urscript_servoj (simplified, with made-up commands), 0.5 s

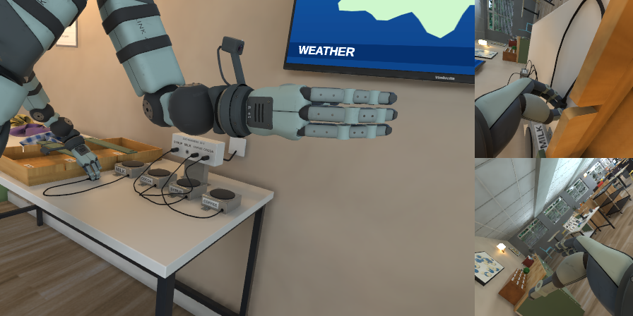R joints 152 -9 -9 137 79 15 170, 391 -474 1200, 77 -63 13, -63 -77 0, 81, tips 13 -10 103, 18 89 104, 3 90 105, -11 90 102. L joints 144 51 -29 102 -30 -30 -129, 422 405 835, 39 6 -92, -16 99 -1, 12, tips 12 -28 105, 20 -52 105, 6 -52 105, -8 -34 55. Torso joints 685. Base. Camera 91 -586 1192, 72 65 -23, 69 -72 13
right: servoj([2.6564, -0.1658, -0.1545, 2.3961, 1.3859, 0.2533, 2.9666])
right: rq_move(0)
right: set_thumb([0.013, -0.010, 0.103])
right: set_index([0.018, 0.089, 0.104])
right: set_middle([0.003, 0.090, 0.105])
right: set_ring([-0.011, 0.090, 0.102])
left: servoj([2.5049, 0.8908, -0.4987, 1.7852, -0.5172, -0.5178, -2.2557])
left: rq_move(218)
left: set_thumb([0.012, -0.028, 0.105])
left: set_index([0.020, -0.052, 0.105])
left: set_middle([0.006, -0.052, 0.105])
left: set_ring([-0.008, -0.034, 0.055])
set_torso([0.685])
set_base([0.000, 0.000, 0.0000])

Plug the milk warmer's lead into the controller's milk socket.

right: servoj([2.6576, -0.1647, -0.1562, 2.3977, 1.3854, 0.2557, 2.9674])
left: servoj([2.5561, 0.8593, -0.5227, 1.8081, -0.5145, -0.5274, -2.2308])
left: rq_move(255)
left: set_thumb([0.015, -0.050, 0.096])
left: set_index([0.018, -0.041, 0.101])
left: set_middle([0.005, -0.041, 0.100])
left: set_ring([-0.008, -0.034, 0.051])
set_base([0.000, 0.000, 0.0004])
